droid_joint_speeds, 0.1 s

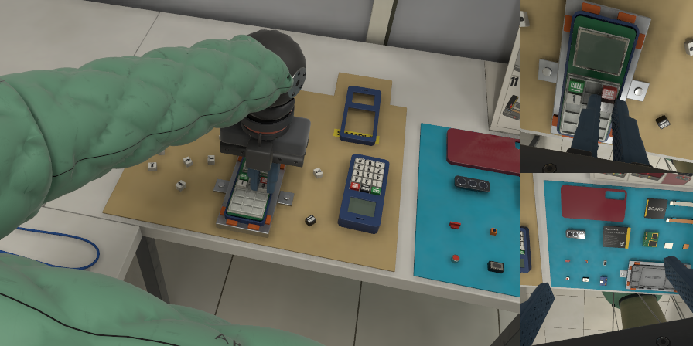R joints 92 20 -70 113 -80 108 -85, 593 81 1110, 0 0 -100, 0 -100 0, 110. L joints -33 109 16 123 93 -66 23, 585 491 849, 0 0 -100, -30 -95 0, 13. Torso joints 579. Base. Camera 98 547 1458, 64 -7 -77, -8 -100 2

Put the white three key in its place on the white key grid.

[0.00, 0.00, 0.00, -0.01, 0.00, 0.00, 0.00, 0.00, -0.02, 0.01, 0.01, -0.01, 0.00, 0.02, 0.00, 0.90, -0.001, 0.000, 0.000, 0.00]
